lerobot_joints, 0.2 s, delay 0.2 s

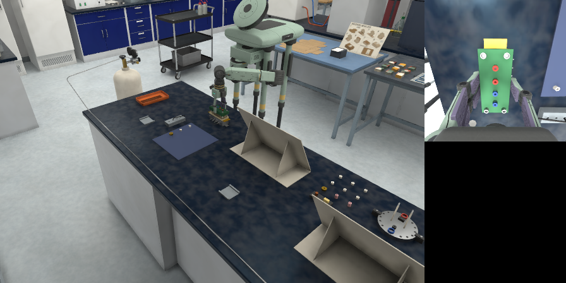R joints -91 103 72 127 69 96 52, 552 154 93, 0 0 -100, 100 -1 0, 56. Torso joints 609. Base. Camera 1719 1460 1027, -54 -63 -56, -76 65 0
{"j1.pos": -91.5, "j2.pos": 102.9, "j3.pos": 72.3, "j4.pos": 126.6, "j5.pos": 69.0, "j6.pos": 95.9, "j7.pos": 52.4, "grip.pos": 46, "t1.pos": 609.4, "forward.pos": 0.0, "left.pos": 0.0, "turn_left.pos": 0.0}

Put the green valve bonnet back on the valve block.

{"j1.pos": -91.3, "j2.pos": 102.4, "j3.pos": 73.3, "j4.pos": 127.0, "j5.pos": 70.0, "j6.pos": 95.3, "j7.pos": 52.2, "grip.pos": 38, "t1.pos": 609.5, "forward.pos": 0.0, "left.pos": -0.1, "turn_left.pos": 0.0}
